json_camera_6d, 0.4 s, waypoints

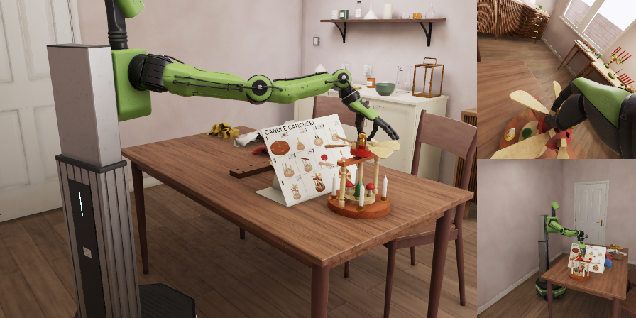R 446 -76 1620, -1 94 34, 90 16 -40, 55, tips 25 35 124, 22 58 125, 4 153 102, -18 144 98. Base. Camera 672, -2 -95 -30
{"arm": {"position": [0.446, -0.076, 1.620], "rotation": [0.432, -0.301, 0.850, 0.902, 0.159, -0.402], "gripper": 0.055, "thumb": [0.025, 0.035, 0.124], "index": [0.022, 0.058, 0.125], "middle": [0.004, 0.153, 0.102], "ring": [-0.018, 0.144, 0.098]}, "base": [0.000, 0.000, 0.000]}

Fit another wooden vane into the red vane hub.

{"arm": {"position": [0.448, -0.073, 1.616], "rotation": [0.567, -0.344, 0.749, 0.822, 0.186, -0.538], "gripper": 0.041, "thumb": [0.025, 0.044, 0.122], "index": [0.021, 0.049, 0.122], "middle": [0.004, 0.154, 0.101], "ring": [-0.018, 0.145, 0.098]}, "base": [0.000, 0.000, 0.000]}
